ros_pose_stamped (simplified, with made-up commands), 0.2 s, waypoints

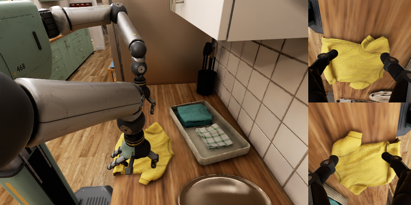R 461 -150 1011, 0 13 -99, -99 10 1, 82, tips 0 -50 145, 23 103 129, 0 49 147, -23 103 129. L 461 159 1014, -1 -15 -99, 100 9 -2, 80, tips 0 49 145, 23 -103 129, 0 -49 147, -23 -103 129. Base. Camera 524 -529 1524, 0 84 -55, 100 -3 -4
right_pose: {position: {x: 0.4605, y: -0.1505, z: 1.0110}, orientation: {x: -0.668, y: 0.741, z: 0.049, w: 0.045}}
right_gripper: {position: 0.0816}
right_thumb: {thumb_x: 0.0000, thumb_y: -0.0500, thumb_z: 0.1450}
right_index: {index_x: 0.0230, index_y: 0.1027, index_z: 0.1289}
right_middle: {middle_x: 0.0000, middle_y: 0.0493, middle_z: 0.1469}
right_ring: {ring_x: -0.0230, ring_y: 0.1026, ring_z: 0.1291}
left_pose: {position: {x: 0.4614, y: 0.1592, z: 1.0141}, orientation: {x: 0.672, y: 0.737, z: -0.057, w: 0.048}}
left_gripper: {position: 0.0804}
left_thumb: {thumb_x: 0.0000, thumb_y: 0.0493, thumb_z: 0.1451}
left_index: {index_x: 0.0230, index_y: -0.1026, index_z: 0.1290}
left_middle: {middle_x: 0.0000, middle_y: -0.0488, middle_z: 0.1468}
left_ring: {ring_x: -0.0230, ring_y: -0.1026, ring_z: 0.1290}
base: {forward: 0.0000, left: 0.0000, turn_left: 0.000}

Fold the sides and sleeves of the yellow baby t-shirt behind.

right_pose: {position: {x: 0.4490, y: -0.1372, z: 1.0020}, orientation: {x: -0.678, y: 0.732, z: 0.052, w: 0.047}}
right_gripper: {position: 0.0951}
right_thumb: {thumb_x: 0.0000, thumb_y: -0.0570, thumb_z: 0.1450}
right_index: {index_x: 0.0230, index_y: 0.1028, index_z: 0.1287}
right_middle: {middle_x: 0.0000, middle_y: 0.0553, middle_z: 0.1468}
right_ring: {ring_x: -0.0230, ring_y: 0.1025, ring_z: 0.1292}
left_pose: {position: {x: 0.4500, y: 0.1436, z: 1.0057}, orientation: {x: 0.682, y: 0.727, z: -0.060, w: 0.047}}
left_gripper: {position: 0.0948}
left_thumb: {thumb_x: 0.0000, thumb_y: 0.0571, thumb_z: 0.1451}
left_index: {index_x: 0.0230, index_y: -0.1029, index_z: 0.1288}
left_middle: {middle_x: 0.0000, middle_y: -0.0555, middle_z: 0.1467}
left_ring: {ring_x: -0.0230, ring_y: -0.1029, ring_z: 0.1288}
base: {forward: -0.0002, left: 0.0000, turn_left: 0.000}
